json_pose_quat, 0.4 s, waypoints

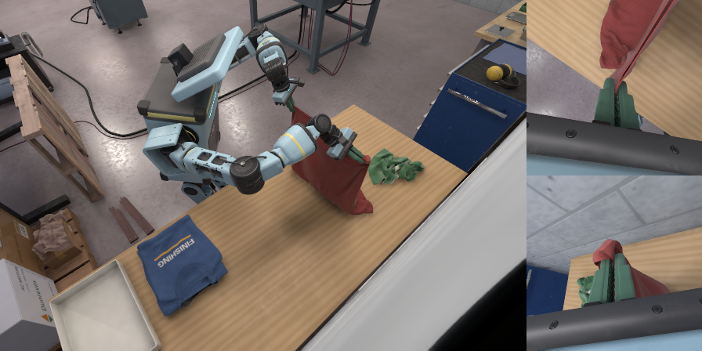R 693 -260 449, 81 -26 -53, -51 -75 -42, 4. L 444 21 452, 37 7 -93, -45 -86 -25, 3. Base. Camera 390 -918 1207, -6 60 -80, 100 5 -3
{"right": {"position": [0.693, -0.260, 0.449], "rotation": [0.052, -0.801, 0.353, -0.482], "gripper": 0.004}, "left": {"position": [0.444, 0.021, 0.452], "rotation": [0.084, -0.948, 0.254, -0.174], "gripper": 0.003}, "base": [0.000, 0.000, 0.000]}

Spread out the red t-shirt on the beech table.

{"right": {"position": [0.715, -0.241, 0.449], "rotation": [0.052, -0.800, 0.353, -0.483], "gripper": 0.000}, "left": {"position": [0.465, 0.041, 0.452], "rotation": [0.085, -0.947, 0.254, -0.175], "gripper": 0.000}, "base": [-0.021, -0.018, 0.000]}
